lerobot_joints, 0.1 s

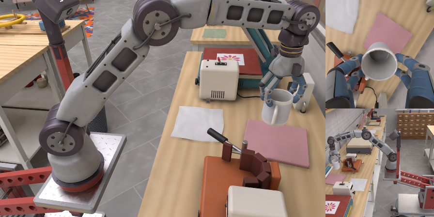R joints -18 39 61 0 79 -2, 943 207 226, 1 0 -100, 94 34 0, 68, tips 20 -43 146, 18 41 146, -18 39 146, -18 -41 146. Torso joints 367. Base. Camera 733 -533 693, -19 80 -58, 98 19 -6
{"j1.pos": -17.9, "j2.pos": 39.5, "j3.pos": 61.3, "j4.pos": -0.4, "j5.pos": 78.9, "j6.pos": -2.0, "grip.pos": 54, "thumb_x.pos": 19.7, "thumb_y.pos": -43.0, "thumb_z.pos": 146.1, "index_x.pos": 18.4, "index_y.pos": 41.4, "index_z.pos": 146.2, "middle_x.pos": -18.4, "middle_y.pos": 38.6, "middle_z.pos": 146.1, "ring_x.pos": -18.4, "ring_y.pos": -40.7, "ring_z.pos": 146.1, "t1.pos": 367.1, "forward.pos": 0.0, "left.pos": 0.0, "turn_left.pos": 0.0}

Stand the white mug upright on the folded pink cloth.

{"j1.pos": -19.5, "j2.pos": 44.3, "j3.pos": 58.8, "j4.pos": -0.3, "j5.pos": 76.4, "j6.pos": -0.4, "grip.pos": 42, "thumb_x.pos": 18.6, "thumb_y.pos": -4.5, "thumb_z.pos": 135.4, "index_x.pos": 20.4, "index_y.pos": -11.6, "index_z.pos": 125.2, "middle_x.pos": -16.4, "middle_y.pos": -13.4, "middle_z.pos": 123.1, "ring_x.pos": -16.4, "ring_y.pos": 10.3, "ring_z.pos": 126.1, "t1.pos": 367.2, "forward.pos": 0.0, "left.pos": 0.0, "turn_left.pos": 0.0}
